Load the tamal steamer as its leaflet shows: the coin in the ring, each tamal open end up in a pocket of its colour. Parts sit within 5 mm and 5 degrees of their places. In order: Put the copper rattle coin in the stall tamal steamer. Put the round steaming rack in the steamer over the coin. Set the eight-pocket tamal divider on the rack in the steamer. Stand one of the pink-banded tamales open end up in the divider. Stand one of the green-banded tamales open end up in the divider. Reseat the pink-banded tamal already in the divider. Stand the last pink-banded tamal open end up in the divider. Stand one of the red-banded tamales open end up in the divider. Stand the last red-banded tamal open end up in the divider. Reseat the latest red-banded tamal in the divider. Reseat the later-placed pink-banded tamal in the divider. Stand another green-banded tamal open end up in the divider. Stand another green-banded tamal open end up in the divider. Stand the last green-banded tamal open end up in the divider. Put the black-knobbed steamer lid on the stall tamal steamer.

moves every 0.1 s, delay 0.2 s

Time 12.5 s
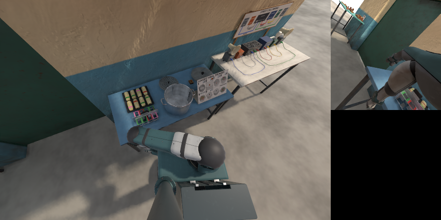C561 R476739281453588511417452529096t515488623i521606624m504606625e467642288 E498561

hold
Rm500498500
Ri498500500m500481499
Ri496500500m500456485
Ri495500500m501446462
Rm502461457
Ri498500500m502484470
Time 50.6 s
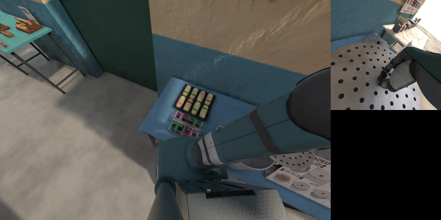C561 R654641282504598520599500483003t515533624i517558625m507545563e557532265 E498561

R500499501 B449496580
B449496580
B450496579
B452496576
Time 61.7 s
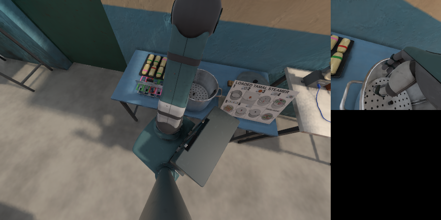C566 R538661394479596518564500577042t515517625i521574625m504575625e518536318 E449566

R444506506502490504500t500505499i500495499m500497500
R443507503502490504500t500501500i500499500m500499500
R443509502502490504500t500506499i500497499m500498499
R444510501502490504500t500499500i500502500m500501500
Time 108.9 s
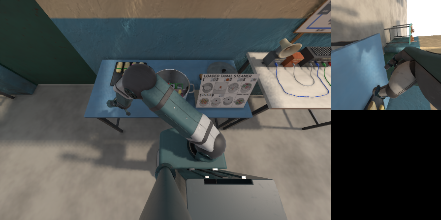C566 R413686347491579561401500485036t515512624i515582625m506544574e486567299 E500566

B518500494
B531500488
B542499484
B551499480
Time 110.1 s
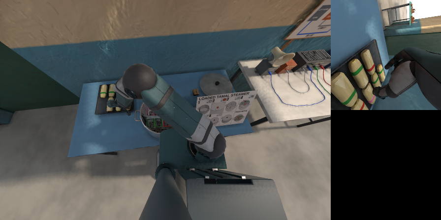C566 R413686347491579560401500485036t515512624i515582625m506544574e486567299 E500566

B529499490
B516500495
hold
hold
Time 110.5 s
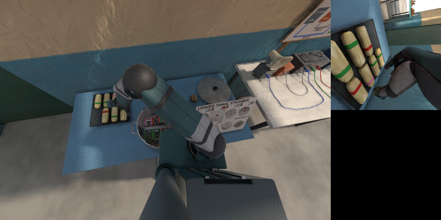C566 R413686346491579560401500485036t515512624i515582625m506544574e486567298 E500566

hold
hold
hold
hold
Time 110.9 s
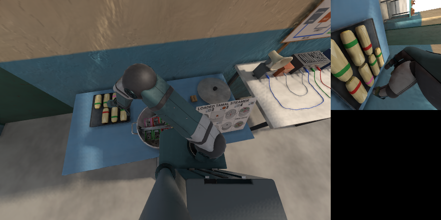C566 R413686347491579561401500485036t515512624i515582625m506544574e486567299 E500566

hold
R501515501
R501531501
R500542501
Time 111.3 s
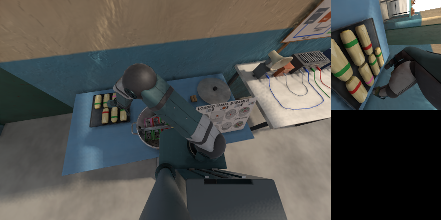C566 R413686347491579561401500485036t515512624i515582625m506544574e486567299 E500566

R500544500
R501542500
R501538500
R500531499
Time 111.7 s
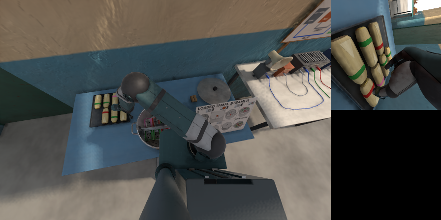C566 R413704347491579560401500485036t515512624i515582625m506544574e480579303 E500566

R500524499
R500520499
R500518500
R499511500
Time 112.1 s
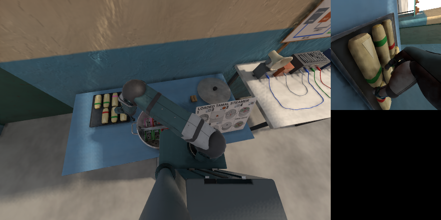C566 R413716347491579561401500485036t515512624i515582625m506544574e476590305 E500566

hold
R500500499
hold
Rt501506500i501495500
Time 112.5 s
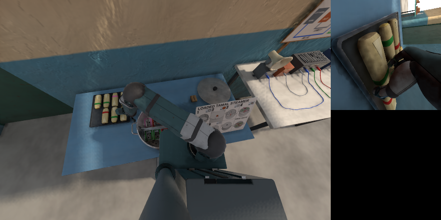C566 R413720347491579561401500485036t515512624i515582625m506544574e475595306 E500566

hold
Ri500495500
Rt500504500i500495500
Ri500495500
Rt499500500i500499500
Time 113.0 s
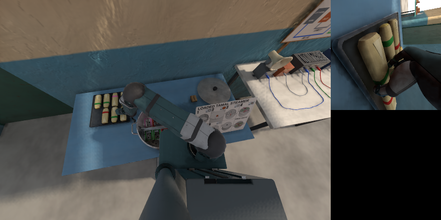C566 R413720347491579561401500485029t515516624i515578625m506544574e475595305 E500566

Rt500504499i500496499m500500498
Rt500505499i500495499m500500497
Rt501506499i501494499m500500497
Rm500500497
Rt500506500m500500497
Rm500500497
Rm500500497
R500497500
R500486501m500500498
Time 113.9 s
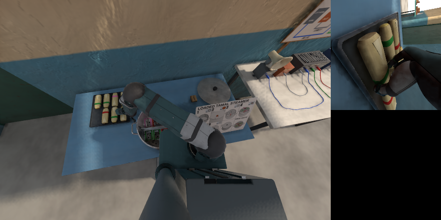C566 R413720347491579561401500485026t515518624i516575625m506544569e475595305 E500566

R500473501
R500466500
R500464500
R500463500
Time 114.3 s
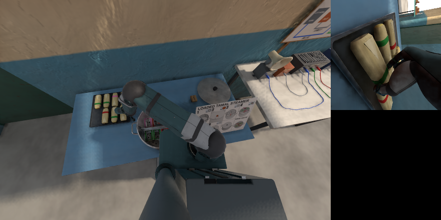C566 R413715347491579561401500485026t515518625i516575625m506544566e476590305 E500566

R500463501
R502464501499501500500
R505465502497503500500
R511469502492507499500t501506499i500494500
